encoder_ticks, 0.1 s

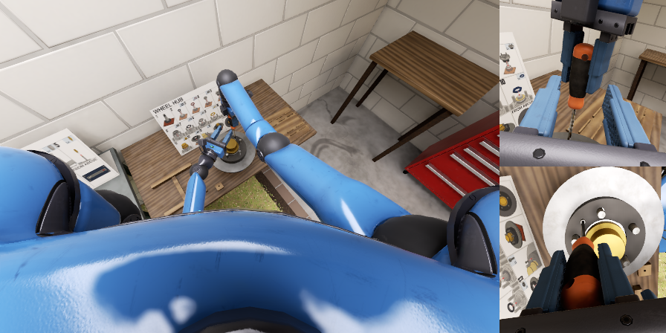R joints -33 52 45 0 -97 -96, 607 128 264, 0 0 -100, -78 -63 0, 33. L joints 4 -17 106 91 -24 89, 534 156 279, 94 -35 -1, -35 -94 0, 46. Torso joints 823. Base. Camera 89 5 917, 40 3 -92, 8 -100 0
1670,2643,2556,2044,945,960,33,2093,1852,3260,3082,1772,3057,46,823,0,0,2048

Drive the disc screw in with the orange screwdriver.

1671,2647,2538,2045,957,1156,0,2094,1854,3257,3081,1772,3058,46,823,0,0,2048
